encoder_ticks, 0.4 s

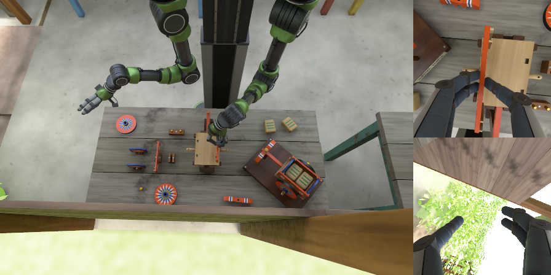R joints 67 -12 132 1 -71 -37, 323 -645 326, 72 -69 -12, 38 25 89, 66, tips 0 -42 145, 12 41 147, -12 41 147. L joints -33 -1 120 24 -88 123, 426 -29 187, 24 6 -97, 0 -100 -6, 2, tips 0 10 144, 12 -9 146, -12 -9 146. Torso joints 728. Base. Camera 811 -57 1302, -35 -2 -94, -2 100 -2
2808,1914,3551,2055,1235,1629,66,0,-42,145,12,41,147,-12,41,147,1669,2036,3417,2317,1052,3451,2,0,10,144,12,-9,146,-12,-9,146,728,0,0,2048

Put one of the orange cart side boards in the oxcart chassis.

2808,1913,3552,2055,1234,1630,66,0,-42,145,12,41,147,-12,41,147,1668,2039,3408,2309,1054,3454,0,0,-9,135,12,10,136,-12,9,137,728,0,0,2048
